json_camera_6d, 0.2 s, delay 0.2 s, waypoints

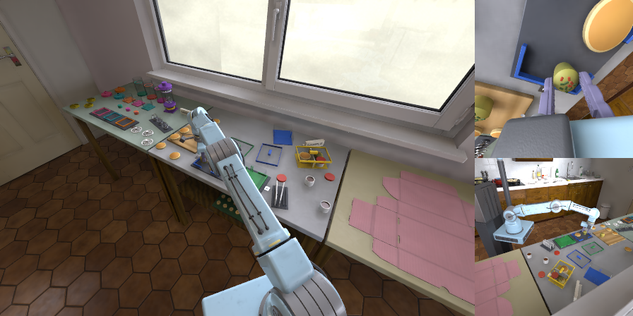R -166 -17 954, 1 80 60, 14 59 -80, 36. Base. Head -18 42. Camera 1462, 0 -74 -67
{"arm": {"position": [-0.166, -0.017, 0.954], "rotation": [0.990, -0.096, 0.105, 0.141, 0.588, -0.797], "gripper": 0.036}, "base": [0.000, 0.000, 0.000], "head": [-0.314, 0.732]}

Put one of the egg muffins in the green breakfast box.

{"arm": {"position": [-0.162, -0.037, 0.933], "rotation": [0.971, -0.161, 0.178, 0.239, 0.575, -0.783], "gripper": 0.035}, "base": [0.001, 0.000, 0.000], "head": [-0.321, 0.732]}
